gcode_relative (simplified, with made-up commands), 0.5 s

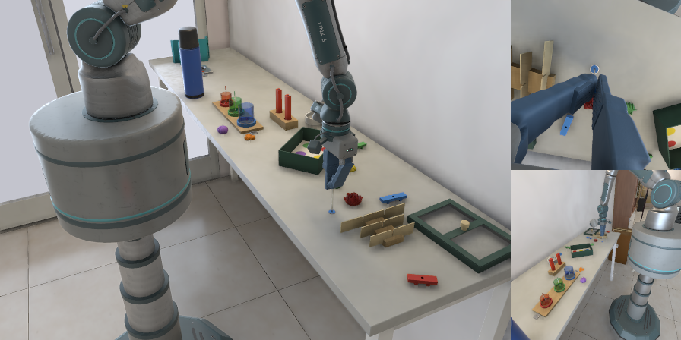R 492 -200 82, 0 0 -100, -10 100 0, 1. Base. Camera 35 -1042 685, 25 82 -51, 95 -32 -4

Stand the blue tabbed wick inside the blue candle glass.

G91 G1 X-0.8 Y0.5 Z35.1 A0.0 B0.0 C0.0 S0.0
